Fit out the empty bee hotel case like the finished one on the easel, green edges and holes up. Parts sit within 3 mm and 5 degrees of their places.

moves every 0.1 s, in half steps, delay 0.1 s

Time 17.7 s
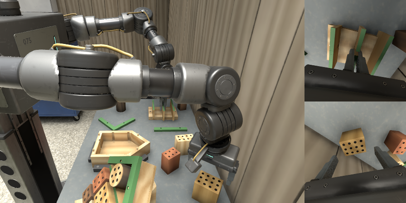C530 R542609342513597518416501555095e472531326 L515626460500600500600500504007e488524504

L482404478e488432497
L464400455e490428479
L447412433e493438465
L433436414e498454448
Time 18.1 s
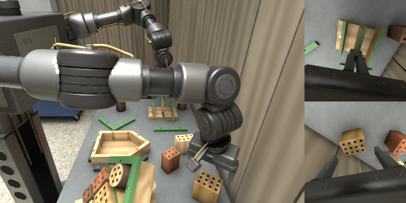C530 R542609342513597518416501555095e472531326 L511608454500600499600500504007e486509502

L426458403
L420478397
L418490397
L418500397
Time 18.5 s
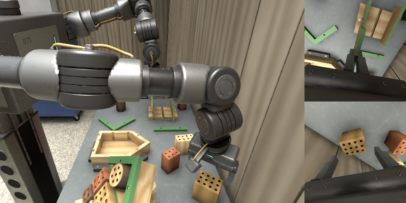C530 R542609342513597518416501555095e472531326 L498600438501600500600499504007e486505492

L418506397e501502398
L420512397
L422516397
L420522397500502500500
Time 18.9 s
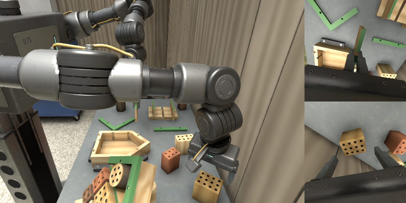C530 R542609342513597518416501555095e472531326 L482601418500600500600500504007e487506473

L420528399
L424534403e473530387
L431536412e470530399
L449536436e476530426
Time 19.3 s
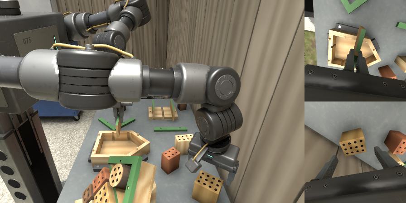C530 R542609342513597518416501555095e472531326 L465607395500600500600500503007e482512445

L469532461e486526455
L487522485
hold
hold
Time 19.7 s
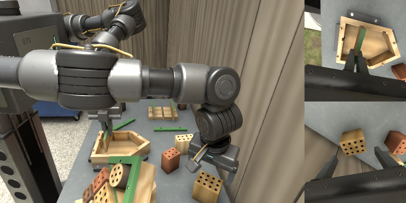C530 R542609342513597518416501555095e472531326 L460613388500600500600500503007e480516439

hold
hold
L500498500
L502498500500498500500
L502506500
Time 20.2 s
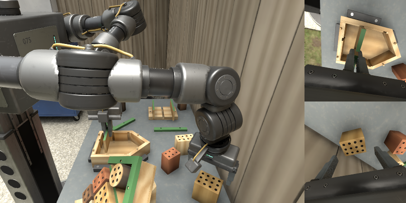C530 R542609342513597518416501555095e472531326 L460613388500600500600500503007e480516439

L500516502
L500530502
L500540500
L500552500
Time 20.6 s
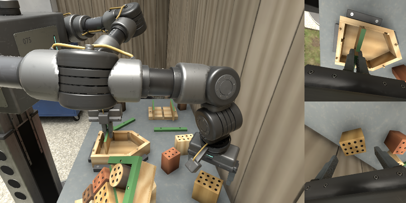C530 R542609342513597518416501555095e472531326 L460615388500600500600500504007e480518439

L500564500
L500560500
L500546500
L500526502
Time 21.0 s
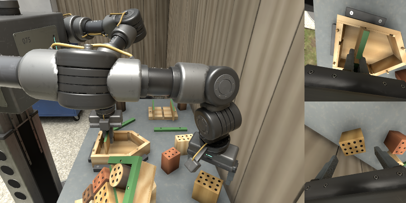C530 R542609342513597518416501555095e472531326 L460623388500600500600500504008e480525438

hold
hold
hold
L500508502
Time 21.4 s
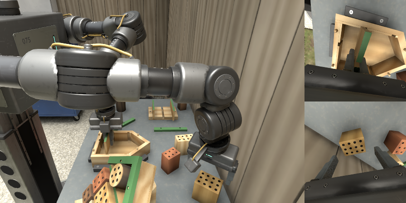C530 R542609342513597518416501555095e472531326 L460623388501600500600499504007e480525437

L500500502
L500492502
L500484502
hold
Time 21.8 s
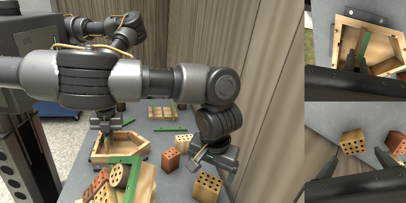C530 R542609342513597518416501555095e472531326 L460623388500600500600500504007e480524438

hold
hold
hold
L496500498
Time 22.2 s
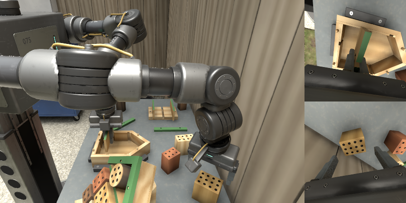C530 R542609342513597518416501555095e472531326 L460621388500600500600500504007e480523438

L492502497
L488504497
L488508499498502500500
L492508499
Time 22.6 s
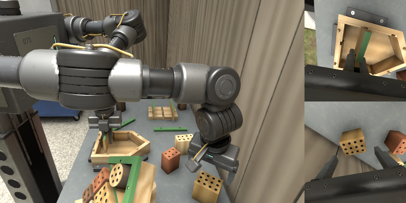C530 R542609342513597518416501555095e472531326 L459622388500600500600500504007e480524437

L498508500
hold
L500504500500500500510
L500502500500500500507
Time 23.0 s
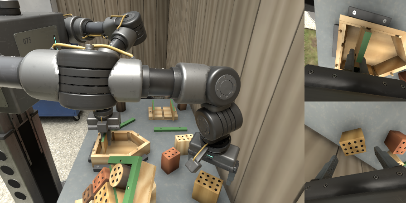C530 R542609342513597518416501555095e472531326 L458623388500600499600500503007e480525437

hold
hold
L500498500
L500490500e496484498
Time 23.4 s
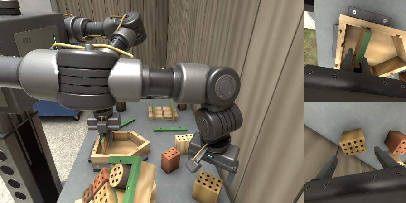C530 R542609342513597518416501555095e472531326 L458624388500600499600500503014e480525437

L500478500e496476500
L500466500
L498462502
L500468502
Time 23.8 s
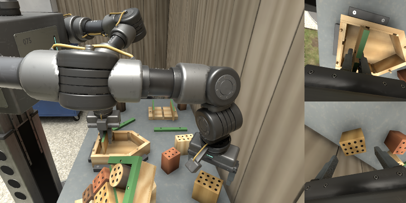C530 R542609342513597518416501555095e472531326 L458620388500600499600500503014e480521437

L500480500
L500490500
L500496500500500500486
L500498500
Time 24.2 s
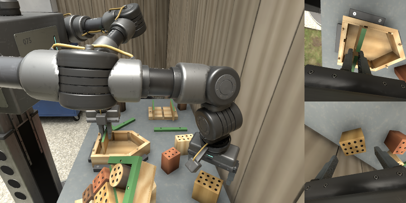C530 R542609342513597518416501555095e472531326 L458615388500600499600500503014e480518438

hold
hold
hold
L498496500
L500490500
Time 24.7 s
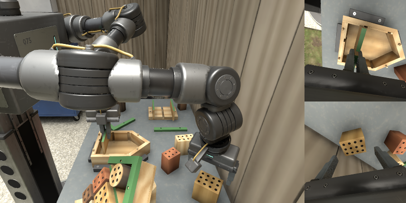C530 R542609342513597518416501555095e472531326 L458615388500600499600500503007e480518438

L506488501
L512492501
L514496501
L514498501
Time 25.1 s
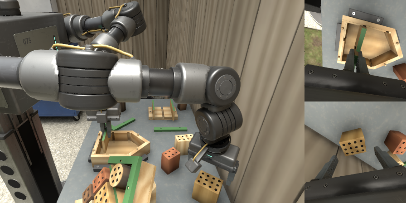C530 R542609342513597518416501555095e472531326 L459613388500600499600500503007e480517439

L510500501
hold
hold
hold
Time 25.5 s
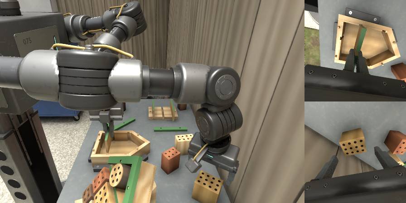C530 R542609342513597518416501555095e472531326 L461613388500600499600500503007e480517440

L500502502
L500506502
L500512502
L500518500
L500530500
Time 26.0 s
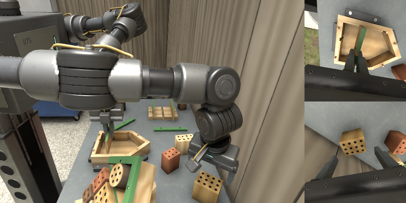C530 R542609342513597518416501555095e472531326 L461615388500600499600500503007e480518439

L500540500
L498546500
L500546500
L500536500
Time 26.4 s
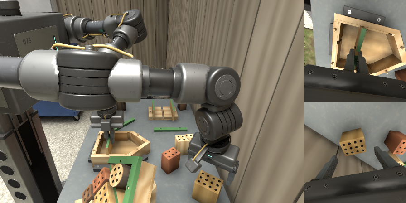C530 R542609342513597518416501555095e472531326 L461623388500600499600500503007e481523438

L500522500
hold
hold
hold
L500502500500500500513
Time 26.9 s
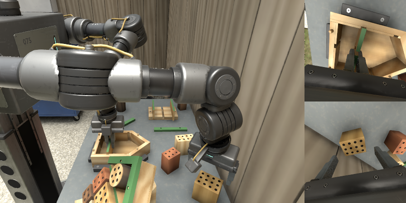C530 R542609342513597518416501555095e472531326 L461627388500600499600500503007e481527438

hold
hold
hold
hold
hold
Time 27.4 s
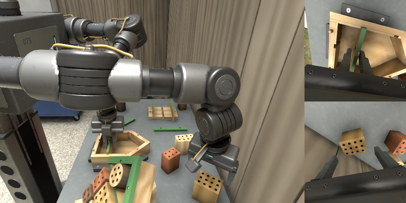C530 R542609342513597518416501555095e472531326 L461627388500600499600500503020e481528438

L500488502500500500510
L500468502500502500500e498468502
L503436508500510500500
L510402519500522500500
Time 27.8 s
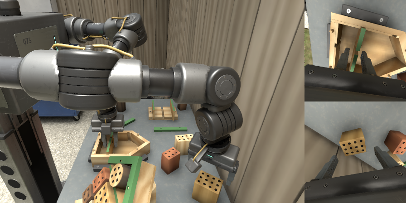C530 R542609342513597518416501555095e472531326 L461625388500600499600500503030e481525438

L519382538500542500500
L529378557500564500500
L538390573500582500500e498396590
L545408584500596498500
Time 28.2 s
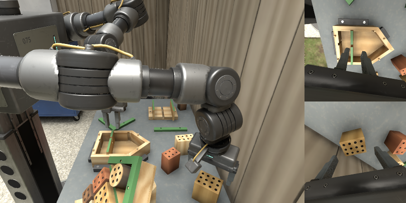C530 R542609342513597518416501555095e472531326 L466601396501600499595499470030e481503452

L548426592502604498500
L548442594502608500500
L548458592502608500500
L548470592502610500500e490466594
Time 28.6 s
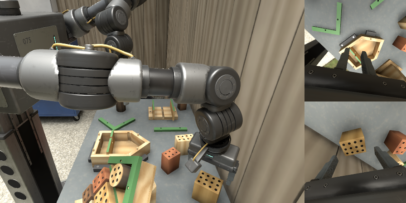C530 R542609342513597518416501555095e472531326 L474588412501600499561499421030e481492468

L550482593502608498500e487472587
L550490593502610498500e487482585
L548500592500608500500e491494584
L548510592500608500500e491500578
